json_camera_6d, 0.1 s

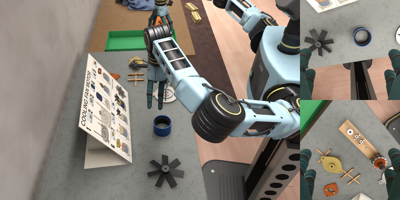R 57 -390 1307, 3 71 70, 73 47 -50, 112, tips 19 -66 131, 19 66 131, -19 66 131, -19 -66 131. L 28 -27 860, 3 71 70, 17 -70 70, 112, tips 19 66 131, 19 -66 131, -19 -66 131, -19 66 131. Base. Camera 866, -3 -71 -70
{"right": {"position": [0.057, -0.390, 1.307], "rotation": [0.683, -0.528, 0.505, 0.730, 0.465, -0.501], "gripper": 0.112, "thumb": [0.019, -0.066, 0.131], "index": [0.019, 0.066, 0.131], "middle": [-0.019, 0.066, 0.131], "ring": [-0.019, -0.066, 0.131]}, "left": {"position": [0.028, -0.027, 0.860], "rotation": [-0.985, -0.098, 0.143, 0.171, -0.697, 0.697], "gripper": 0.112, "thumb": [0.019, 0.066, 0.131], "index": [0.019, -0.066, 0.131], "middle": [-0.019, -0.066, 0.131], "ring": [-0.019, 0.066, 0.131]}, "base": [0.000, 0.000, 0.000]}

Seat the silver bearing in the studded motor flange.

{"right": {"position": [0.058, -0.384, 1.311], "rotation": [0.683, -0.528, 0.505, 0.730, 0.465, -0.501], "gripper": 0.112, "thumb": [0.019, -0.062, 0.131], "index": [0.019, 0.062, 0.131], "middle": [-0.019, 0.062, 0.131], "ring": [-0.019, -0.062, 0.131]}, "left": {"position": [0.028, -0.027, 0.860], "rotation": [-0.985, -0.099, 0.142, 0.171, -0.698, 0.696], "gripper": 0.112, "thumb": [0.019, 0.066, 0.131], "index": [0.019, -0.066, 0.131], "middle": [-0.019, -0.066, 0.131], "ring": [-0.019, 0.066, 0.131]}, "base": [0.000, 0.000, 0.000]}
